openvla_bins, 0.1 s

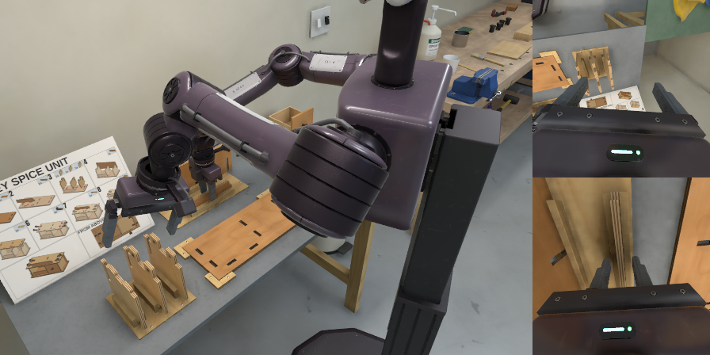R -190 51 1359, 1 80 60, 70 42 -58, 36. L -225 100 752, -36 76 55, -77 9 -64, 110. Base. Camera 901, -1 -80 -60

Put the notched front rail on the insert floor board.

128 129 130 128 128 128 0 128 128 128 128 128 128 255 128 128 128
